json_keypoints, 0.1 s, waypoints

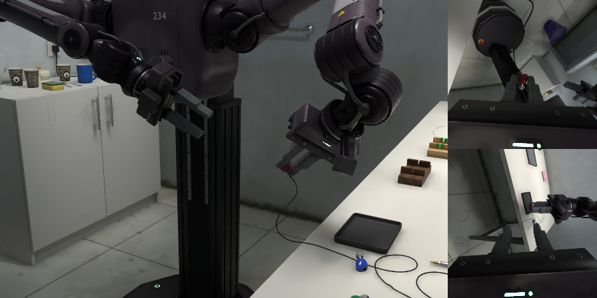R 316 264 163, -16 85 -50, 16 53 84, 40. L 297 436 105, -24 -71 -67, 55 -66 51, 18. Camera 1038 751 360, -82 -50 -27, -52 86 0
{"right": {"points": [335.7, 162.1, 223.4, 311.3, 248.3, 138.1, 320.8, 279.7, 188.0]}, "left": {"points": [325.7, 520.6, 185.6, 307.9, 423.3, 115.1, 286.9, 448.7, 95.7]}}

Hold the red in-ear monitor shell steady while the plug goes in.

{"right": {"points": [336.4, 161.3, 221.9, 311.4, 248.3, 137.7, 321.1, 279.2, 187.9]}, "left": {"points": [331.4, 548.5, 181.5, 338.8, 459.3, 100.4, 314.6, 470.9, 90.4]}}
